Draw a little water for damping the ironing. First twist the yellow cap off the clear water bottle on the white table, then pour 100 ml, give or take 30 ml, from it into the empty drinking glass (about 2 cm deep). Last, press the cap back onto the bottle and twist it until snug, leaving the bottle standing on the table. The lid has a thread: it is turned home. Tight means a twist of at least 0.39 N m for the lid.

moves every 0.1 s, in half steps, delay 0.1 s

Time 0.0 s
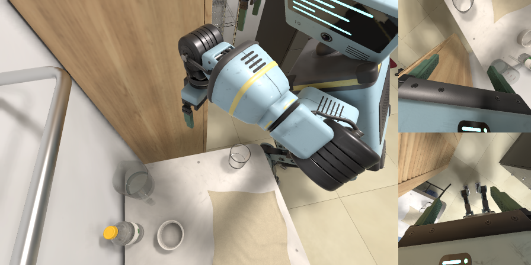C560 R541595430500600499555501583110e598576467 L498611337500600501444500417110e553571286

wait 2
R500502500 L500502500
Re501494506 Le500492497
Re501490508 Le498488496
Re501488508 Le497484495
Re500488510 Le497484495
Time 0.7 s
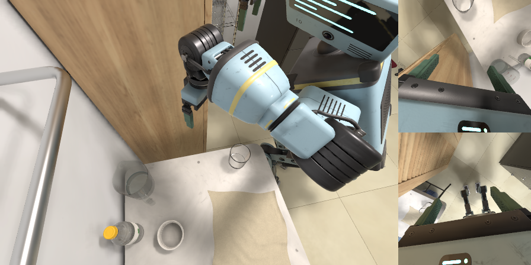C560 R541595430500600499555501583110e598575468 L498611337500600501444500417110e553570285

Re501484511 Le497480495
R499502502e503482513 L499502502e497478495
Re503482513 Le495476493
Re503480513 L498502499e496474492
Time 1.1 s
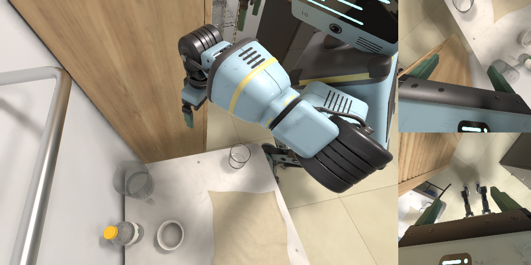C560 R541595430500600499555501583110e599572470 L498611337500600501444500417110e553565284

Re503478513 Le496472492
Re503478513 Le495472493
Re501478511 Le495472493
Re501478511 Le494472495
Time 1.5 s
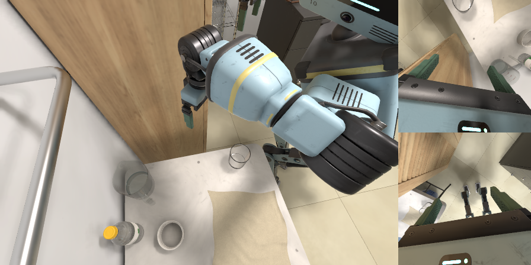C560 R541596430500600500555501583110e599567473 L497612337500600501444500417110e552560282

Re501478511 Le494472495
Re501478511 Le492472494
Re502476510 Le492472494
Re502476510 Le493470496
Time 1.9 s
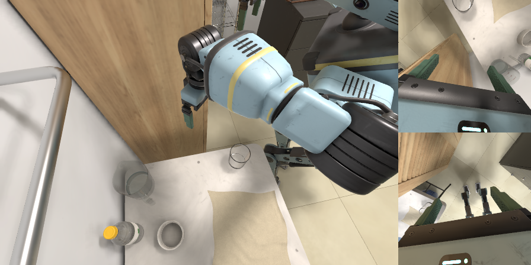C560 R541596430500600500555501583110e599562475 L498612337500600501444500417110e551553281

Re501476508 Le493470496
Re502474507 Le491468498
Re502474507 Le491468498
R500500500e502478504 L500500500e493472499
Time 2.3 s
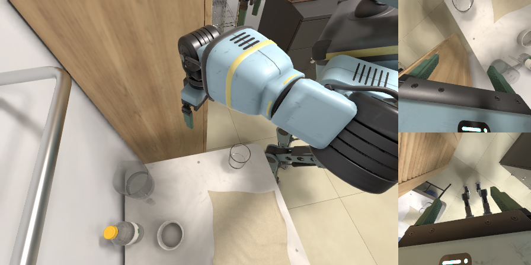C560 R541596430500600499555501583110e600557477 L498612337500600500444500417110e549547280

Re502480504 Le494476501
R500498500e503484503 L500498500e494480501
Re502484501 Le496482499
hold
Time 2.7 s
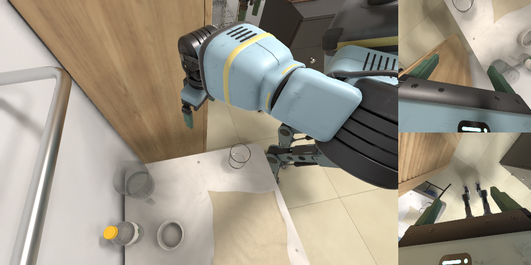C560 R541596430500600499555501583110e600552478 L498612337500600500444501417110e548541280

R500498500e502490501 Le497490500
L500498500
hold
hold
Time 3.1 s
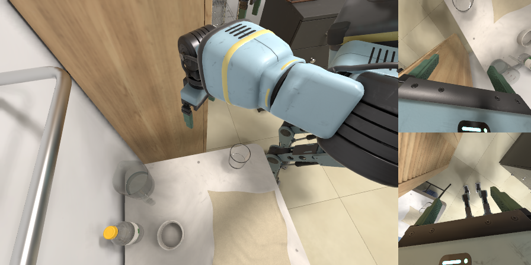C560 R541595430500600499555501583110e601550478 L498611337500600501444501417110e547539280

hold
R501498498500510500460 L490500490498500506484
R504498495500524500460 L477502474494502511500
R506498492500548500460 L455506451489504520500
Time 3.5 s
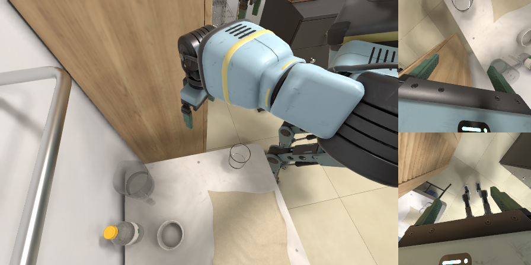C560 R541596430500600499557501582107e600550478 L497612337499600500444499417110e547539280

R509498489500570500460 L436508427484504526500e513500487
R511498486502586501474 L424508407478506534500e517498485
R514498483502598501500 L416502390472510537500e520498485
R514500483500602500500 L418498382467514537500e520498485
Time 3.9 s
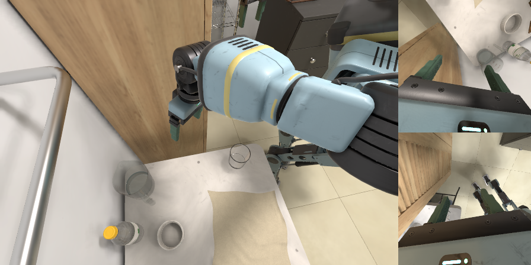C560 R543595427500600500588501547070e602547477 L484613322481598489443480420094e550540277

R512500482500604500500 L422492377462514536500e520494488
R512500482500604500500 L428486374458518535500e519490492
R514500483500604500500 L433482370453520532500
R514500483500604503500e516464480 L440478371448524529500
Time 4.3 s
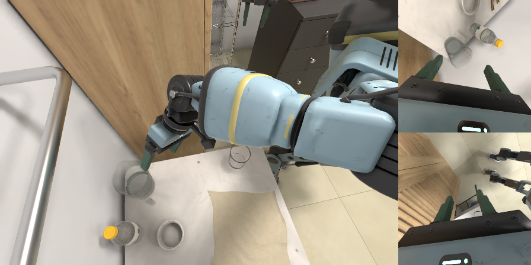C560 R545596424500600500596500472052e604541474 L467612296454583469445446437094e554539274

R514500483502604501500e519462477 L446478373442528527500
R514498483500604500500e517464476 L455476381438532522500
R513498485499604502500e517464475 L462480394435534517500
R513500485500604500500e517464473 L471488412433536510500
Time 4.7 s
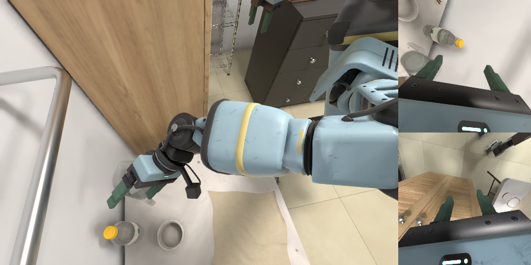C560 R548595420500600500550500413052e607533469 L456608270432556453449418476094e556539273

R514500483500604500500e517464467 L480498430434538505500
R512500482500604500500e519464464 L488508449435540501500
R514500483500604500500 L492518465434540495500
R514500483502602501500e517476470 L497526482437538492500
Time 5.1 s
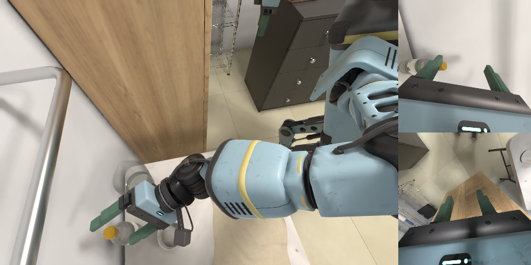C560 R551596417500600500484500401052e611525462 L451607255418532453453415525094e556543270

R513500485502600501500e509490486 L501536493439538489500
R513500485500598500500e504494493 L506548502440538488500
R513498485499598502500e504494495 L510556510442540486500
R511500483500592500500e496504505 L517566517441540483500
